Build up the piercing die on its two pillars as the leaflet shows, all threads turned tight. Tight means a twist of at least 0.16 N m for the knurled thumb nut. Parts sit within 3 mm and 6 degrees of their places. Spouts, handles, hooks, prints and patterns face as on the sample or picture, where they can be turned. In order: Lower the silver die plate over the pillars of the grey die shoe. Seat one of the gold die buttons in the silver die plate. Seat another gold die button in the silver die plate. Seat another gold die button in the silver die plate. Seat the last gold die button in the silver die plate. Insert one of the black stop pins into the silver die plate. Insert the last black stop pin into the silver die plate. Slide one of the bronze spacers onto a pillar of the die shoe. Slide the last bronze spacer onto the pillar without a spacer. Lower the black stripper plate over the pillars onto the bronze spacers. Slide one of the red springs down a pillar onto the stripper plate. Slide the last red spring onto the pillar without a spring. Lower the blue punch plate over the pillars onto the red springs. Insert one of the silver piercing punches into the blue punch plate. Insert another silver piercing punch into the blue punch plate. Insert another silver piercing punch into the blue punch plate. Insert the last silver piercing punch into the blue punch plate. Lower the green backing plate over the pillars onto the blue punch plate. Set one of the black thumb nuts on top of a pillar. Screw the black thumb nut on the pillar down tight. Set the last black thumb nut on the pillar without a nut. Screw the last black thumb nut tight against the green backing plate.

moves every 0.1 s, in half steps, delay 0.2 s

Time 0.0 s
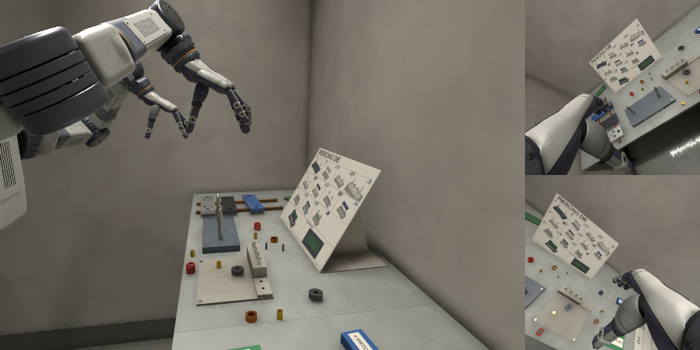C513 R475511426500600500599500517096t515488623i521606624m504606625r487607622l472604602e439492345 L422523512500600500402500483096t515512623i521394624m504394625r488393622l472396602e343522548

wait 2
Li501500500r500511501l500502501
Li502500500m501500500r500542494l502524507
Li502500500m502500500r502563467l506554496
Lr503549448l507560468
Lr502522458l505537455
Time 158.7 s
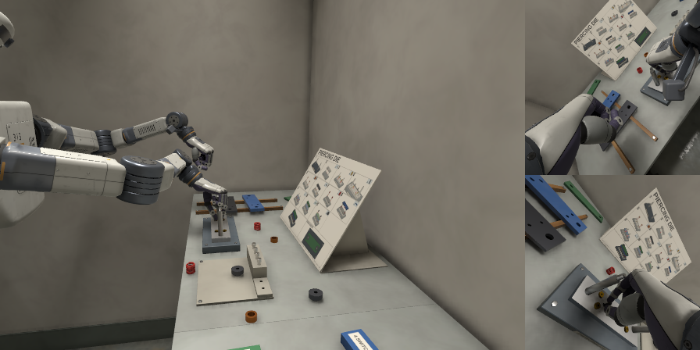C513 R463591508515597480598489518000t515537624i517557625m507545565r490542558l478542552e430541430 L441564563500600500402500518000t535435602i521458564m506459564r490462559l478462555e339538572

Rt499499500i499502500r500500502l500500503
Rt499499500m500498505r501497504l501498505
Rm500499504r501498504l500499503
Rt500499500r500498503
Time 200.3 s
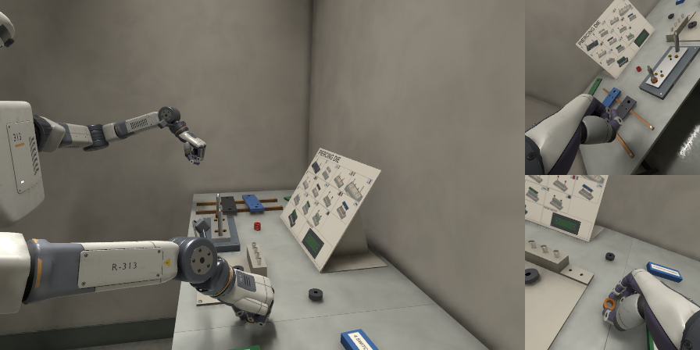C513 R494601395498593538599496516008t515531624i516564625m507544568r490540561l479539555e413535317 L433559566500600500402500518000t535435602i521458564m505460564r490462558l478462555e330532574

hold
R499492498
R499482503m500500499r500501499l500501499
R494468521e504488501
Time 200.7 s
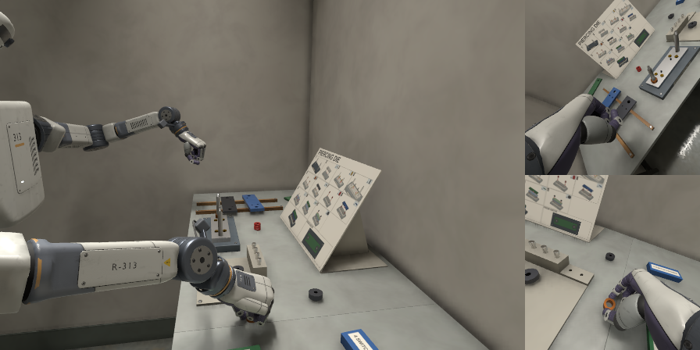C513 R494601395498593538599496516009t515531624i516564625m507544565r490541559l478540553e413535317 L433559566500600500402500518000t535435602i521458564m505460564r490462558l478462555e330532574

R486462547e513490508
R477458577
R469458598
R465458612
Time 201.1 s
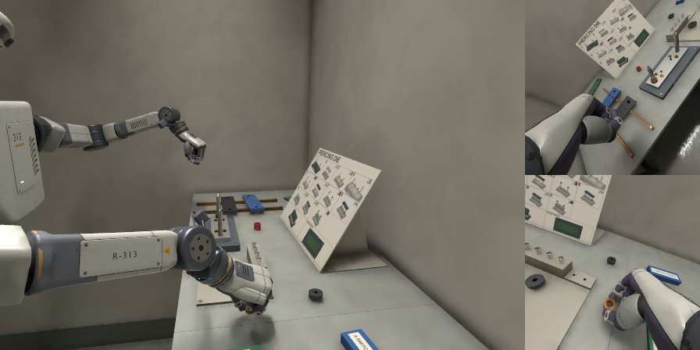C513 R493595400498593538599496516009t515530624i516564625m507544564r490542558l478541552e415533318 L433559566500600500402500518000t535435602i521458564m505460564r490462558l478462555e330532574

R465458614
R465460614
R465458612e553512565
R465460612e554506571
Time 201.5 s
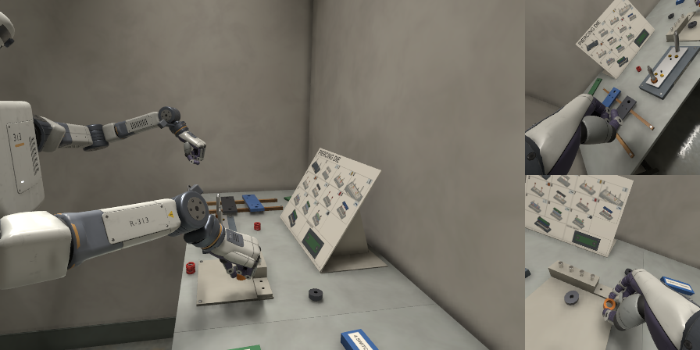C513 R486587420498593538599496516009t515530624i516564625m507544564r490542558l478541552e423537327 L433559566500600500402500518000t535435602i521458564m505460564r490462558l478462555e330532574

R465458614e555504579
R465460614e554506588
R465458612e550500591
R465458612
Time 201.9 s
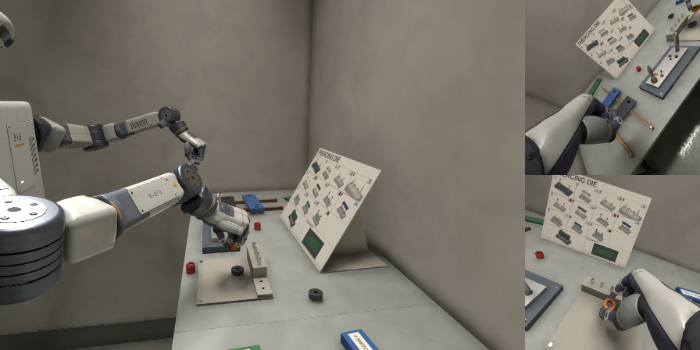C513 R480580441498593538599496516009t515530624i516564625m507544564r490542558l478541552e433538341 L433559566500600500402500518000t535435602i521458564m505460564r490462558l478462555e330532574

R465458612
R465460612t501507498i500495499r500501499
R466460608e530490606
R471468591e522486594
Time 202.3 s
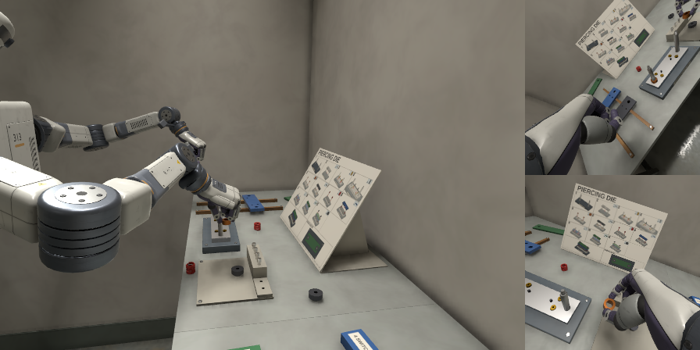C513 R473572463498593537599496516009t515530624i516564625m507544564r490542558l478541552e442538360 L433559566500600500402500518000t535435602i521458564m505460564r490462558l478462555e330532574

R479478570e515484571
R488500540e505498542
R495512518
R499516503
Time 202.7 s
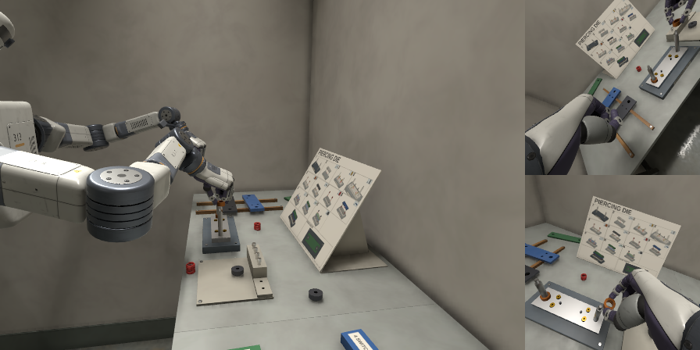C513 R468566479498593537599496516008t515531624i515564625m507544564r490543557l478541552e445535374 L433559566500600500402500518000t535435602i521458564m505460564r490462558l478462555e330532574

hold
hold
hold
R498506501501500502500
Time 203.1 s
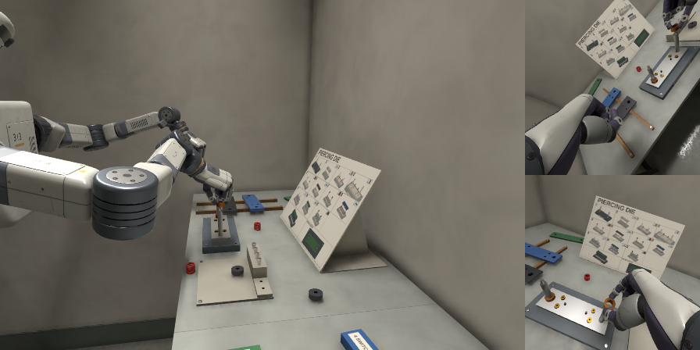C513 R468568480498593537599496516008t515531624i515564625m507544564r490543557l478541552e445537375 L433559566500600500402500518000t535435602i521458564m505460564r490462558l478462555e330532574

R498514501
R498520501
R498522501
R498522501
R500524500
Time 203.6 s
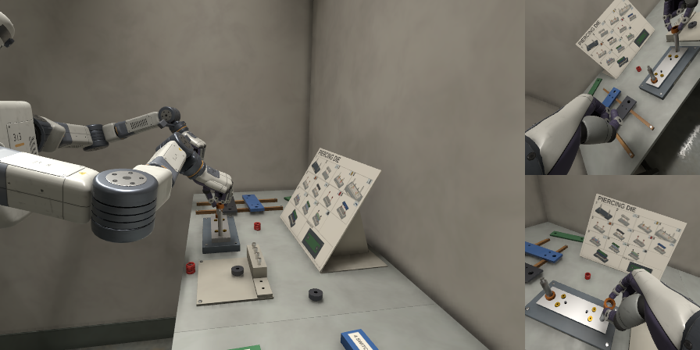C513 R467572480497593538599497516008t515531624i515564625m507544564r490543557l478541552e444538375 L433559566500600500402500518000t535435602i521458564m505460564r490462558l478462555e330532574

R500532500
R500542500
R500556500e493524498
R500562500t500505499i501493499e493524498
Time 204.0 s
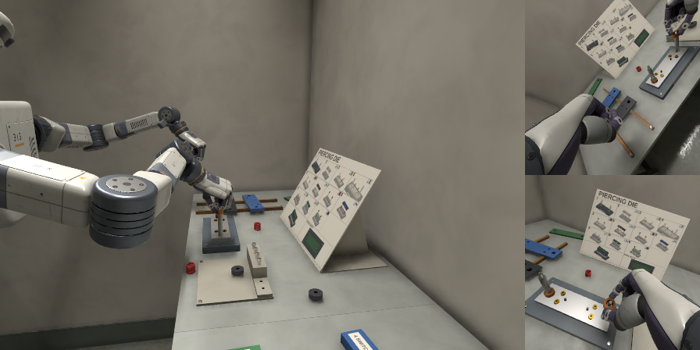C513 R467576480497593538599497516008t515531624i515564625m507544564r490543557l478541552e443542374 L433559566500600500402500518000t535435602i521458564m505460564r490462558l478462555e330532574

R500560500
R500552500
R500538500
R500526500
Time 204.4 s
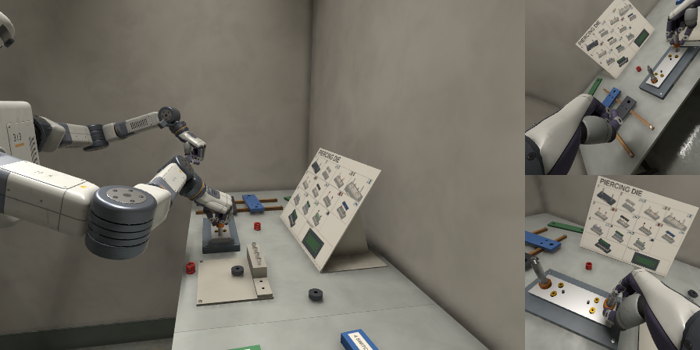C513 R467588480497593538599497516008t515531624i515564626m507544564r490543557l478541552e442546374 L433559566500600500402500518000t535435602i521458564m505460564r490462558l478462555e330532574

R500514500
Rt501505499i501495499
Rt500502500i500498500
Rt500499500i500501500
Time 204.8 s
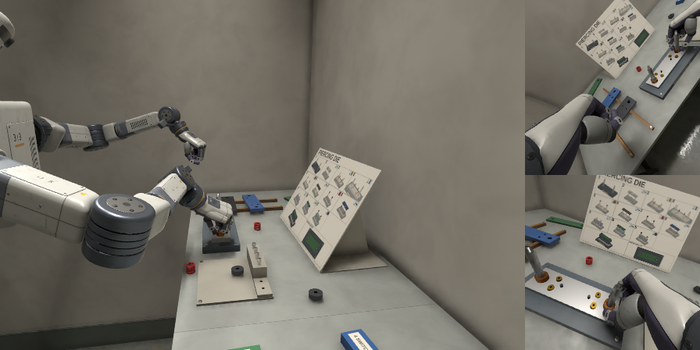C513 R467592480497593538599497516009t515531624i515564626m507544564r490543557l478541552e441548374 L433559566500600500402500518000t535435602i521458564m505460564r490462558l478462555e330532574

Rt500497500i500503500
Rt500495500i500505500
Rt500492500i500507500m500499504r500500503l500500502
Rm500500506r500500504l500500503
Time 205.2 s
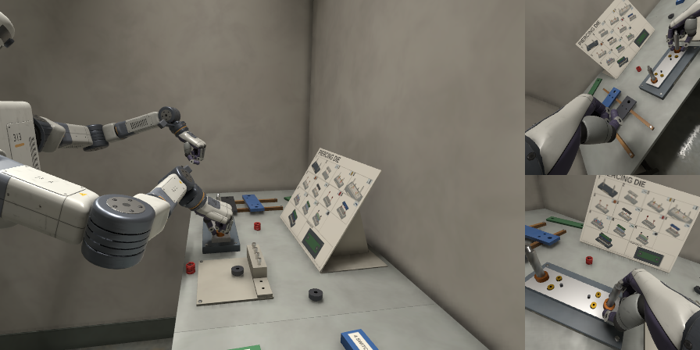C513 R467592480497593538599497516013t515528624i515567626m507544564r490543557l478541552e441548374 L433559566500600500402500518000t535435602i521458564m505460564r490462558l478462555e330532574

Rt500495500m500500506r500499503l500500504
Rt500497500m499500506r500497504l501498505
Rt501500500r500498504l501498503
Ri500499500r500499504l501499503
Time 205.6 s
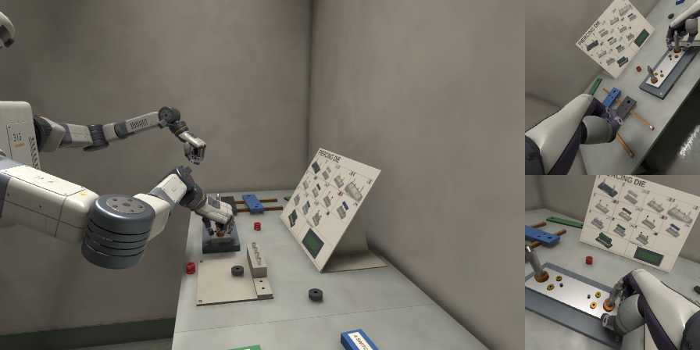C513 R467592480497593538599497516022t515521624i515572626m507544571r490541562l478541557e441548374 L433559566500600500402500518000t535435602i521458564m505460564r490462558l478462555e330532574

Rt500501500m500500501
Rl500500501
Rr500500501
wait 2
Lt500501502i500502504
Lt499512511i499505524m500502511r500500501
Lt496534522i501489551m500490540r500500502l500500501
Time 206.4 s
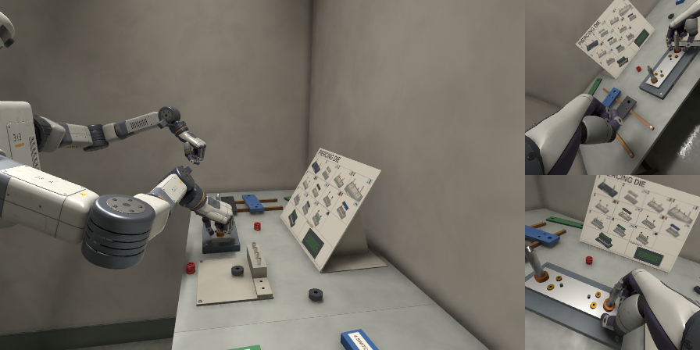C513 R467592480497593538599497516021t515521624i515572626m506543574r490540566l479539559e441548374 L433559566500600500402500518000t535435602i521458564m505460564r490462558l478462555e330532574

Lt490558521i504451557m500459557r500499505l501500502
Lt486553511i505436536m502435545
Lt488538500i502450507m501446519l501499504
Lt489522496i500477496
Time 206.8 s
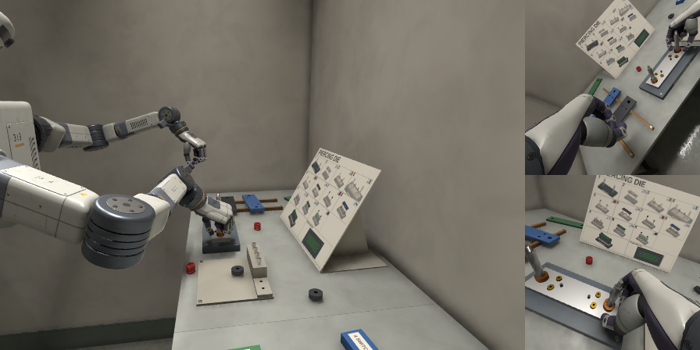C513 R467592480497593538599497516021t515521624i515572626m506543574r490540566l479539559e441548374 L433559566500600500402500518031t529480627i523431626m506437617r490462562l479462556e330532574

Lt493513497m500490499r500499501
Lr500499501
Lr500499501
Lr500499501
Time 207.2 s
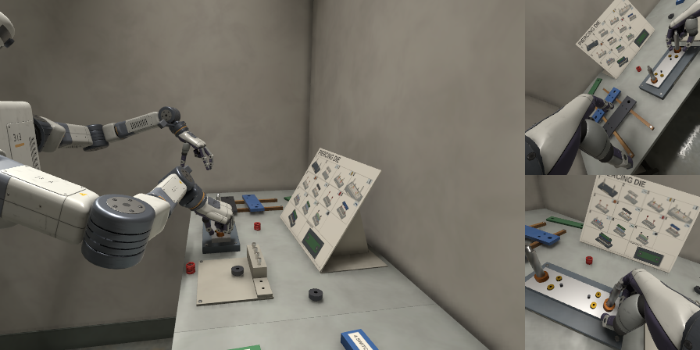C513 R467592480497593538599497516021t515521624i515572626m506543574r490540566l479539559e441548374 L433559566500600500402500518096t516511623i524397625m506395625r490461564l479461559e330532574

Lr500499501
L511512503500496500500t500489501i500511500m500512500
L534532508500488500500
L559558513500480500500t500487501i500510500m500512500
L579576517499476498500t500496500i500498500m500501500
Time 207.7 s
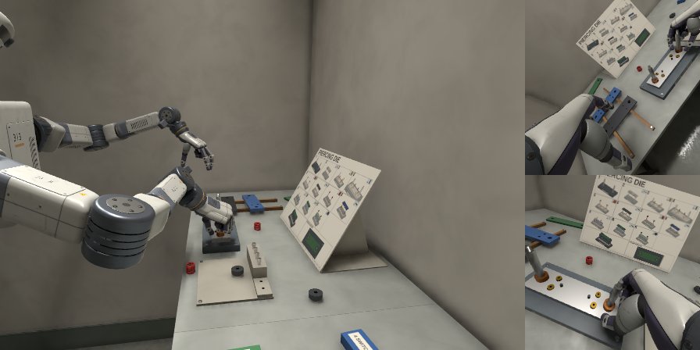C513 R467592480497593538599497516021t515521624i515572626m506543574r490540566l479539559e441548374 L436562567500600500401500513081t515502624i524407625m506405625r490460566l479461560e332533574

L588584520499472498500t500491500i500502500m500504500r500500498l500499498
L593588520501470496500t500499500i500501500m500501500r500500501l500499500
L590586519501470496500t500495500i500504500m500504500r500500499l500500499
L584582519501474496500t500499500i500499500m500501500r500500501l500500501
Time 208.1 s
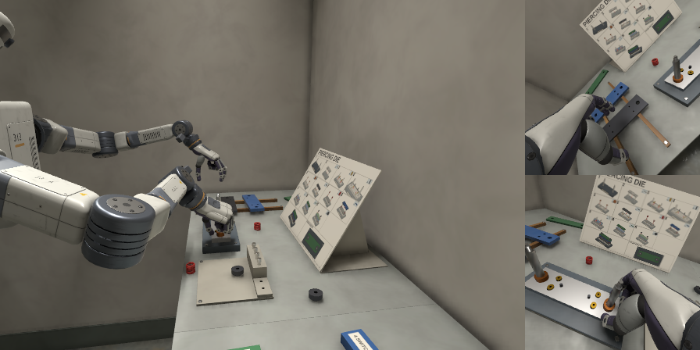C513 R467592480497593538599497516021t515521624i515572626m506543574r490540566l479539559e441548374 L450576570501600499400501498071t515495625i524409626m506408625r490460565l479461559e345541570

L566570514501480497500t500494500i500501500m500503500r500500499l500500499
L539558509501488497500t500502500i500501500m500501500r500500501l500500501
L516540503
L503522503
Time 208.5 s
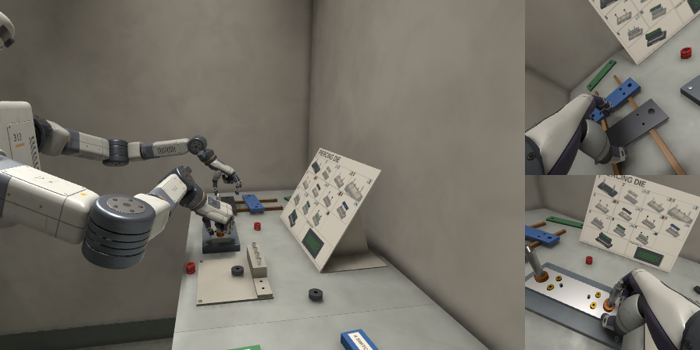C513 R468592480497593538599497516021t515521624i515572626m506543574r490540566l479539559e441548374 L463589573503600499401502485067t515492625i524410626m506411625r490460565l479461559e356547565

L501506502502498499500
hold
hold
L499514498
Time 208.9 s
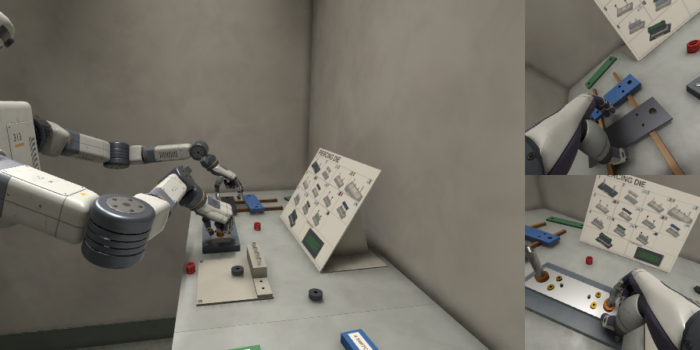C513 R467592480497593538599497516021t515521624i515572626m506543574r490540566l479539559e441548374 L464592573503600500401503483070t515495625i524410626m506411625r490460566l478461560e356548564

L497528499
L497540499
L500534500
L500524500
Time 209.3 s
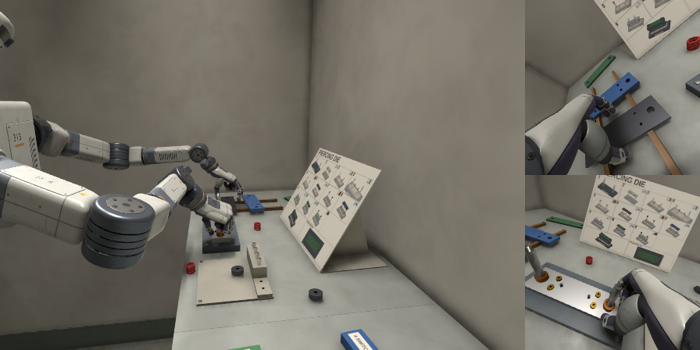C513 R467592480497593538599497516021t515521624i515572626m506543574r490540566l479539559e441548374 L463596573503600500401503483070t515495625i524410626m506411625r490460566l478461560e356550564

hold
hold
Lt500496500i500503500m500505500
hold
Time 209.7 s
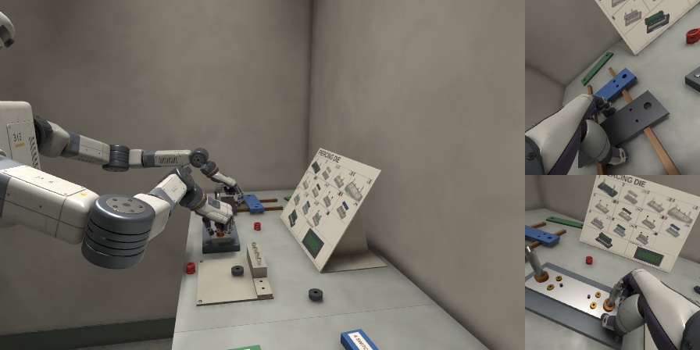C513 R467592480497593538599497516021t515521624i515572626m506543574r490540566l479539559e441548374 L464599573503600500401503483070t515495625i524410626m506411625r490460566l478461560e356551563

Lt500496500i500503500m500505500
Lt500496500i500504500m500505500
Lt500496500m500505500
Lt500496500i500504500m500505500
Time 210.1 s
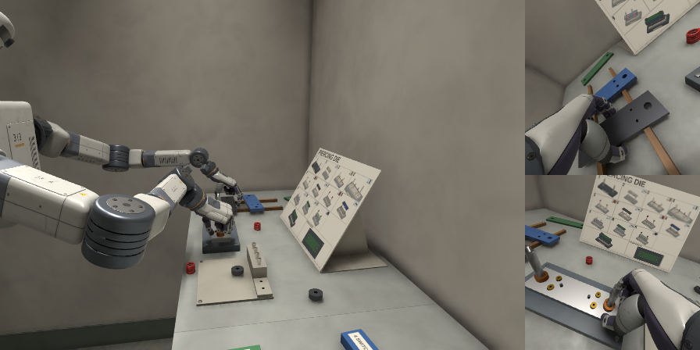C513 R467592480497593538599497516021t515521624i515572626m506543574r490540566l479539559e441548374 L463599573503600500401503483060t515491625i524414626m506417625r490460566l478461560e356551563

Lt500496500i500504500m500500499
Lt500496500i500504500m500499500
Lt500501500i500504500
Lt500495500m500504500
Lt501481497i499509499m500510498r500500498l500500498
Lt502468493i499515497m500515496r500500497l501500497
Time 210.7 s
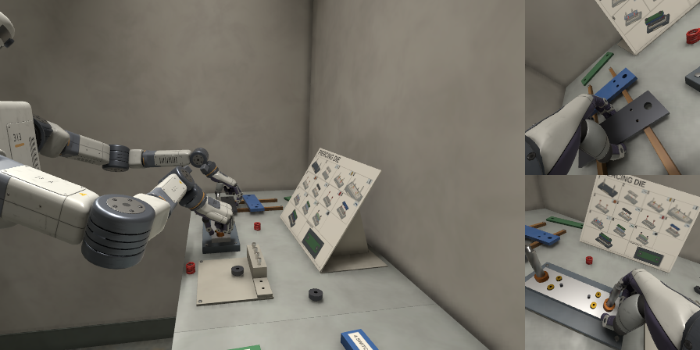C513 R467592480497593538599497516021t515521624i515572626m506543574r490540566l479539559e441548374 L464599573503600500401503483051t515486624i524420626m506420625r490460565l478461559e356551563

Lt503466491i499517497m499516496
Lt503465491i499519497m499518496r500500497l501499497
Lr500500497
Ll500500498
Lt503465490r500500497l500500498
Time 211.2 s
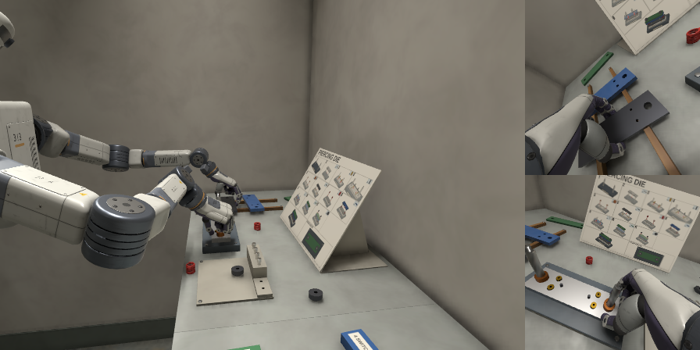C513 R467592480497593538599497516021t515521624i515572626m506543574r490540566l479539559e441548374 L463599573503600500401503483050t515485625i524420625m506420625r491460561l479460555e356551563

hold
Lr499499497l500499498
hold
L500494500
L500486500m500518495r500499499l500499498
L500476500
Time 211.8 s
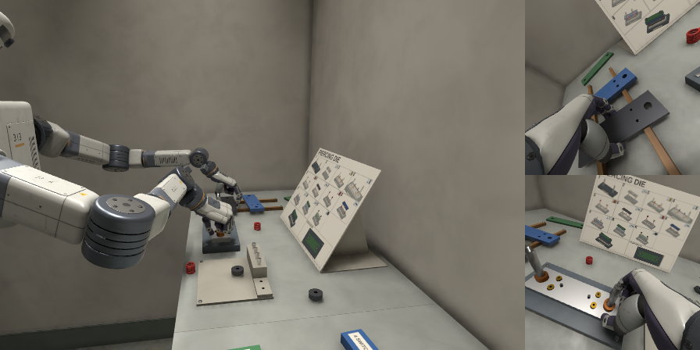C513 R467592480497593538599497516021t515521624i515572626m506543574r490540566l479539559e441548374 L463599573503600500401503483050t515485624i524420626m506420625r490459557l478459552e356551563

L500466500
L499456498r500499499
L501446497
L501450497
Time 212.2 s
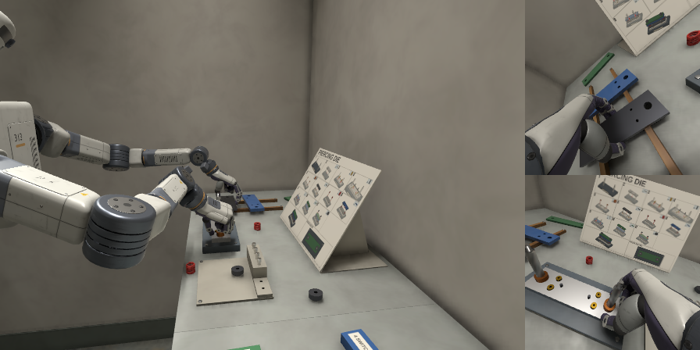C513 R467592480497593538599497516021t515521624i515572626m506543574r490540566l479539559e441548374 L463595573503600500401503483050t515485624i524420626m507420625r490458556l478458551e356550564

hold
L498486501
hold
hold
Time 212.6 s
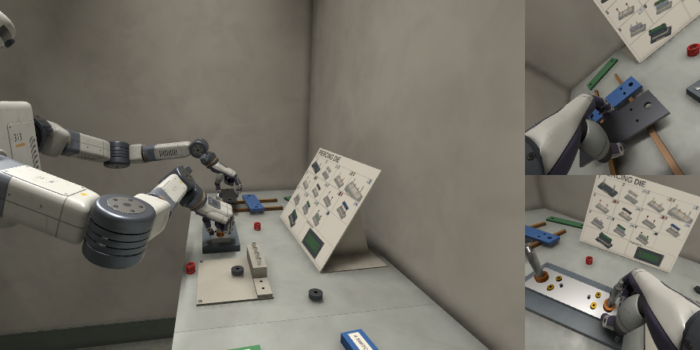C513 R468592480497593538599497516021t515521624i515572626m506543574r490540566l479539559e441548374 L464589573503600500401503483050t515485625i524420626m507420625r490458556l478458551e356548565

hold
hold
L499494498
hold
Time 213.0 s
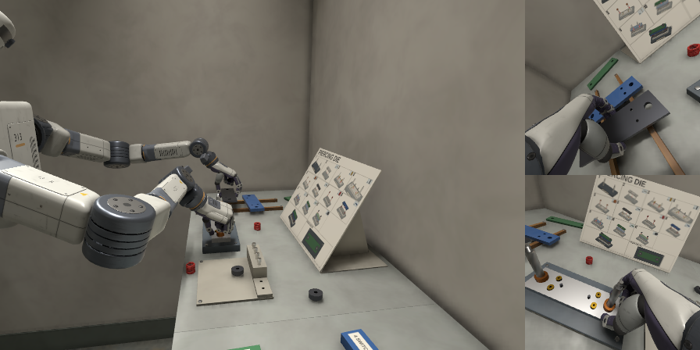C513 R468592480497593538599497516021t515521624i515572626m506543574r490540566l479539559e441548374 L464589573503600500401503483050t515485625i524420626m507420625r490458556l478458551e356548565

hold
R499482485497500499500 L498470480e497488505
R502466468493498498500 L500444460e500480506
R505456437487496498500 L501416437502500499500e504472507
R503462413480496498500 L499408425
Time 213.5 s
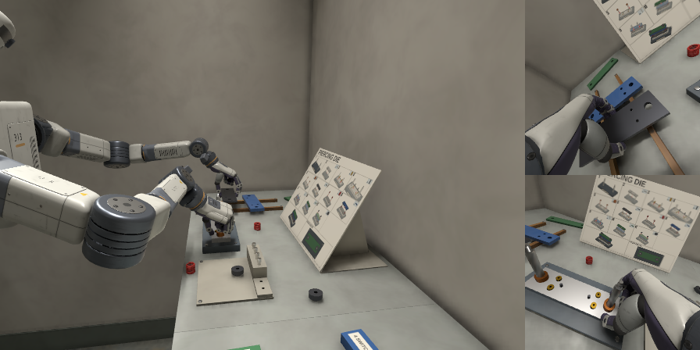C513 R468590479497593537599497516021t515521624i515572626m506543574r490540566l479539559e442546372 L464587571503600500401503483050t515485625i524420626m507420625r490458556l478458551e356546565

R505466399476496497500 L499410412
R507466397474494498500e495454432 L500422403
R507466399474494498500e492452429 L501444392
R507466399476494497500e487450428 L500462384
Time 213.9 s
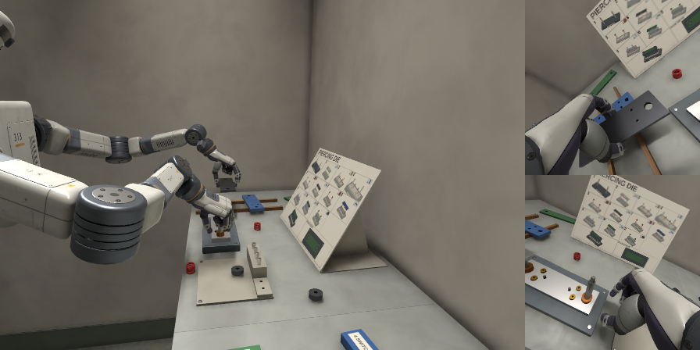C513 R469583461498597523598497519021t515521624i515572626m506543574r490540566l479539559e441539361 L464570555503600501401504483050t515485625i524420626m507420625r490458556l478458551e359542566

R505468399476494497500e483460434 L500480378
R507468403476494497500e480464437 L502490377501498502500
R504474421480494498500 L502496375
R502480442485496499500 L502494377
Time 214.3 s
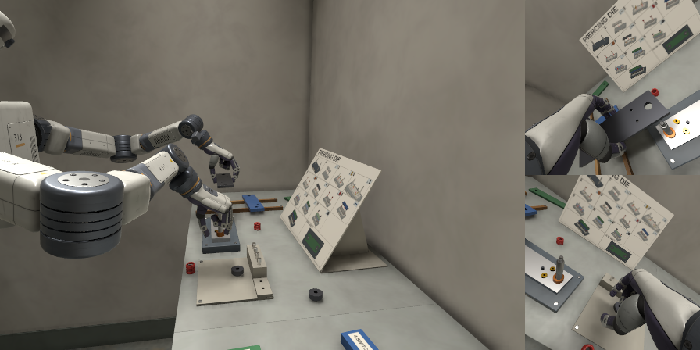C513 R470577441499600507597499524021t515521624i515572626m506543574r490540566l479539559e438531348 L464566533503600501402503483050t515485625i524420626m507420625r490458556l478458551e366543562

R500490468491498499500 L499496379
L500496384
R499500498 L500500403
L501504430e533502472
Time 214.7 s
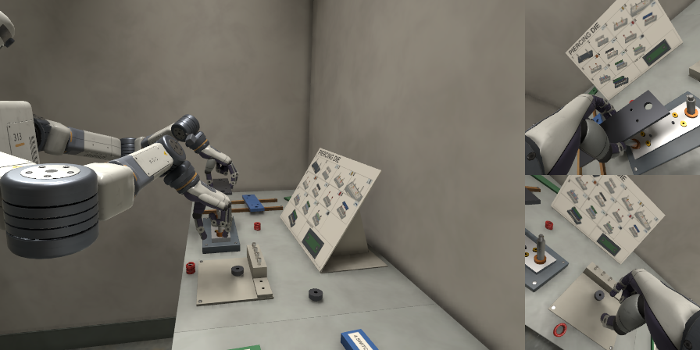C513 R471574433500600500597500526021t515521624i515572626m506543574r490540566l479539559e436528343 L464566510503600501402503482050t515485625i524420626m507420625r490458556l478458551e377545554

L498512463
L497516484
L497512499
R500498500 L500504500
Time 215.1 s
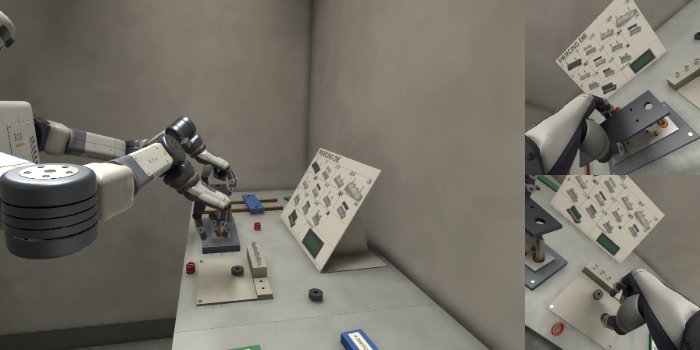C513 R471574433500600500597500525021t515521624i515572626m506543574r490540566l479539559e436529343 L464568500502600502402503482050t515485625i524420626m507420625r490458556l478458551e381546550

L500498500
hold
hold
hold
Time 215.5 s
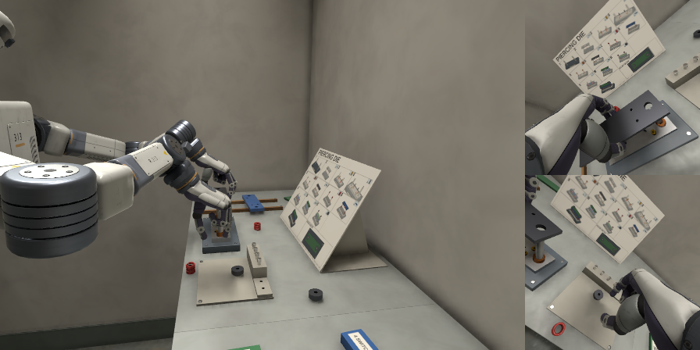C513 R471574433500600500597500526021t515521624i515572626m506543574r490540566l479539559e436528343 L464570500502600501402503482050t515485625i524420626m507420625r490458556l478458551e380547550

hold
R497498499
Lt504465490i497519496r500499500
hold
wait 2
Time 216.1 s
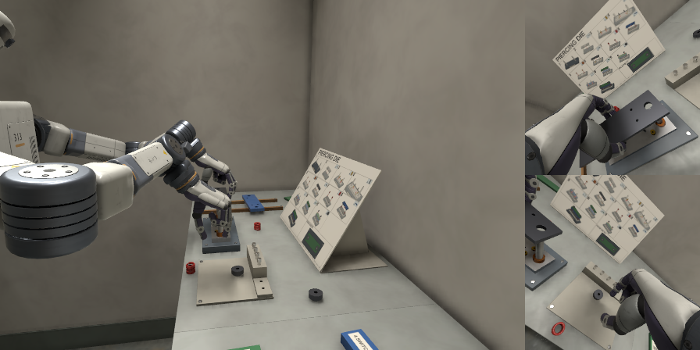C513 R471574433500600500597500525021t515521624i515572626m506543574r490540566l479539559e436528343 L464570500502600501402503482050t516485625i523420625m507420625r490457556l478458551e380547550

L500498500502502499500
L498500501
L498504501
L497506499
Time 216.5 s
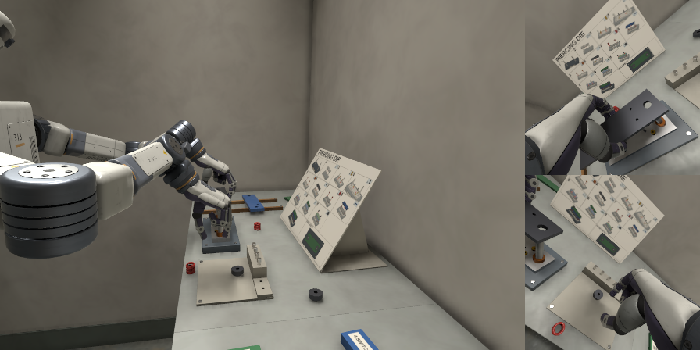C513 R471574433500600500597500525021t515521624i515572626m506543574r490540566l479539559e436528343 L464570501503600502401503483050t517485625i523420625m507421625r490457556l478458551e380547550

L499508498
L500508500t501465490i499519497
L500508500
L498508501
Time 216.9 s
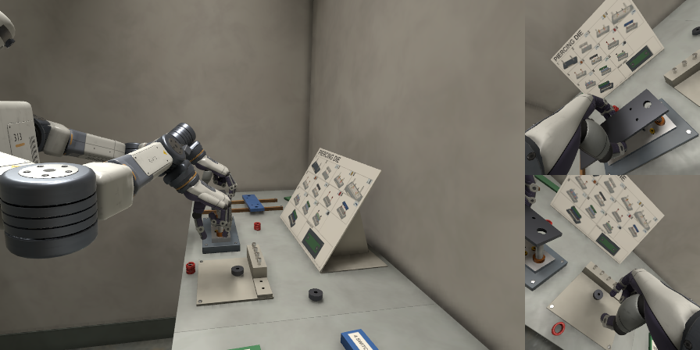C513 R471574433500600500597500525021t515521624i515572626m506543574r490540566l479539559e436528343 L464572500503600502401503483050t517485625i523420625m507421625r490457556l478458551e380548550

L500506500
L500502500
L499498498
L495498497
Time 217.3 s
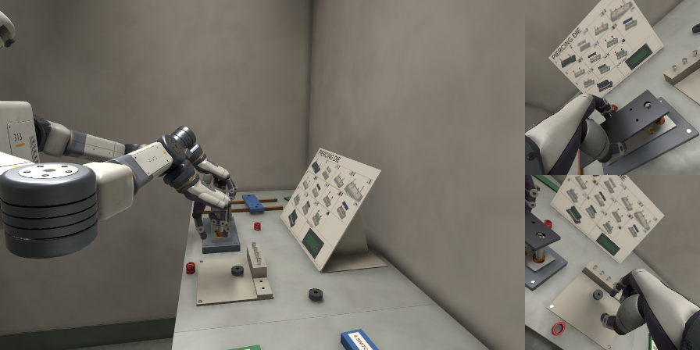C513 R471574433500600500597500525021t515521624i515572626m506543574r490540566l479539559e436528343 L464574501503600502401503483050t516485625i523420626m507421625r490457556l478458551e379549550

L495500497
L498504501
hold
hold
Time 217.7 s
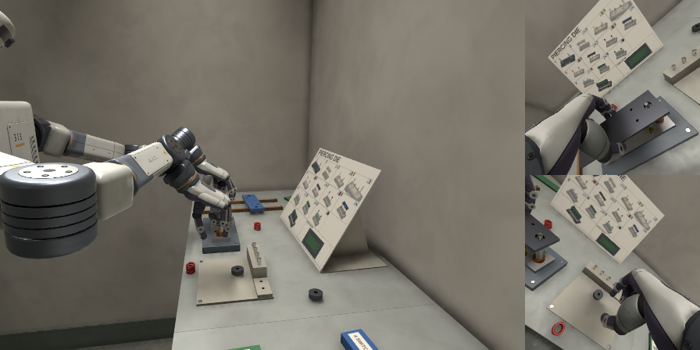C513 R471574433500600500597500525021t515521624i515572626m506543574r490540566l479539559e436528343 L464575500503600502401503483050t516485625i524420626m507421625r490457556l478458551e379550550

hold
hold
L499502498497500499500
L500512500496500499500
